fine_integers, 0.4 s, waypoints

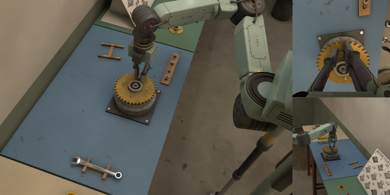R 635 -44 107, 0 0 -100, -100 -2 0, 16. Base. Camera 337 621 903, 23 -57 -79, -89 -46 8
63468,-4438,10698,22438,-21947,0,1637,0,0,0

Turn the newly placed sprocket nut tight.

63829,-4282,10711,29346,-11224,-30,2742,5,2,0
